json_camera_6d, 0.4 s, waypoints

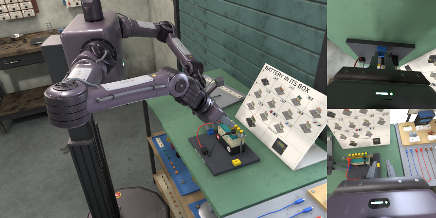R 219 41 942, 72 44 53, 32 48 -82, 26. L 214 83 1287, 27 96 -9, 94 -24 24, 18. Base. Camera 814, -8 -85 -52
{"right": {"position": [0.219, 0.041, 0.942], "rotation": [0.613, -0.762, -0.207, 0.317, 0.478, -0.820], "gripper": 0.026}, "left": {"position": [0.214, 0.083, 1.287], "rotation": [-0.210, 0.146, 0.967, 0.940, -0.243, 0.241], "gripper": 0.018}, "base": [0.000, 0.000, 0.000]}

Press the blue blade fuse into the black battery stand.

{"right": {"position": [0.221, 0.042, 0.942], "rotation": [0.614, -0.762, -0.207, 0.317, 0.478, -0.819], "gripper": 0.026}, "left": {"position": [0.215, 0.082, 1.286], "rotation": [-0.225, 0.111, 0.968, 0.939, -0.242, 0.246], "gripper": 0.000}, "base": [0.000, 0.000, 0.000]}
